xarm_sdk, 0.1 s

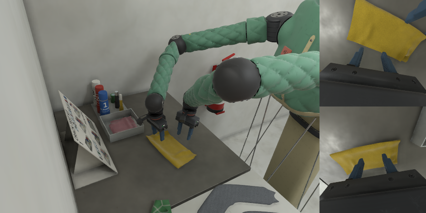R 733 -52 85, -13 -7 -99, 45 -89 0, 53. L 601 -40 81, 13 10 -99, 62 -79 0, 52. Base. Camera 915 818 838, -17 -82 -55, -98 18 3
right.set_servo_cartesian([733.3, -51.7, 85.1, -179.9, 8.6, 27.0])
right.set_gripper_position(409)
left.set_servo_cartesian([601.2, -39.6, 81.2, -179.9, -9.3, 38.2])
left.set_gripper_position(399)
base.move(0.0, 0.0, 0.0)

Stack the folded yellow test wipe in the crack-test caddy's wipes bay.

right.set_servo_cartesian([727.8, -34.7, 68.5, -179.8, 9.3, 27.1])
left.set_servo_cartesian([616.3, -53.4, 65.8, -180.0, -10.0, 29.7])
